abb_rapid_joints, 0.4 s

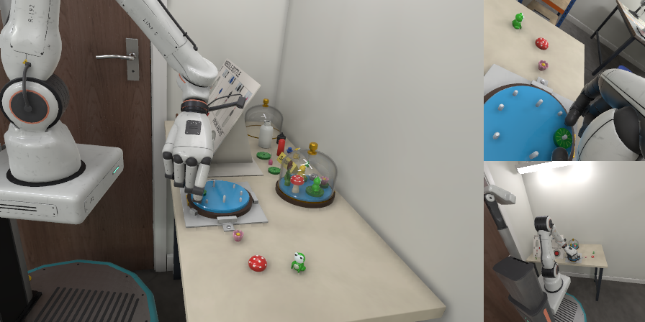R joints -17 3 136 -63 69 114, 437 -32 804, 2 -1 -100, 6 -100 1, 21, tips 24 37 155, 24 96 157, 9 62 98, -14 58 86, -31 57 79. Torso joints 407. Base. Camera 520 -749 1233, 2 91 -42, 100 3 9
MoveAbsJ [-16.5,3.3,135.7,-63.2,69.2,114.0], vmax, fine, tool0;
g_MoveTo 21.4;
Set_thumb [23.8,36.5,154.9];
Set_index [23.9,96.1,156.7];
Set_middle [9.2,62.3,98.3];
Set_ring [-14.2,58.2,86.2];
Set_little [-31.0,56.7,79.1];
Set_torso [406.6];
Set_base [0.0,0.0,0.0];

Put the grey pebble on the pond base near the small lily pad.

MoveAbsJ [-20.2,-2.6,135.5,-63.1,75.4,108.3], vmax, fine, tool0;
g_MoveTo 22.4;
Set_thumb [23.9,35.7,154.9];
Set_index [23.9,97.1,156.7];
Set_middle [9.2,61.3,105.3];
Set_ring [-14.1,57.0,94.1];
Set_little [-30.0,56.7,81.1];
